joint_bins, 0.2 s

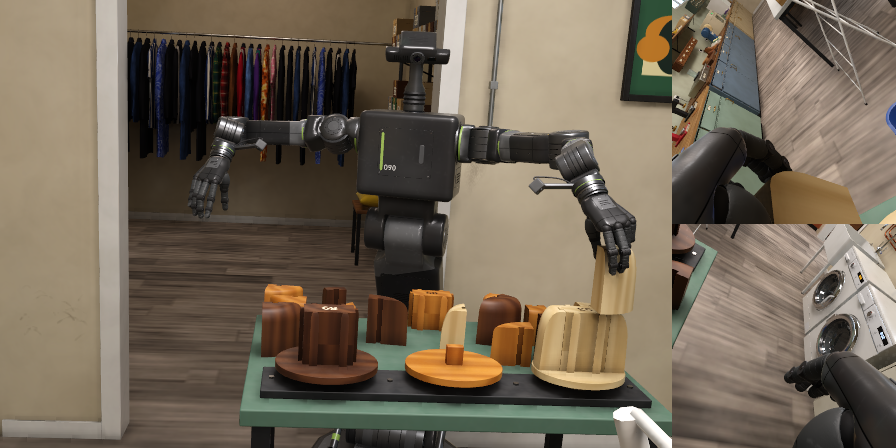R joints 32 87 -28 115 72 -62 30, 425 -419 262, 0 0 -100, 100 1 0, 96, tips 15 -12 123, 21 106 124, 4 106 125, -13 107 122, -28 104 102. L joints 96 46 -101 46 64 -56 33, 660 540 285, 1 24 -97, -90 -43 -12, 40, tips 14 -16 124, 24 -72 125, 6 -71 125, -10 -43 56, -22 -42 51. Torso joints 386. Base. Camera 2156 433 623, -94 -28 -20, -30 95 5

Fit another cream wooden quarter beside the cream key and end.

128 128 128 128 128 128 128 255 128 128 128 128 128 128 128 128 128 128 128 128 128 128 128 126 125 128 124 128 127 128 68 128 128 128 128 128 128 128 128 128 128 128 128 128 128 128 128 128 128 128
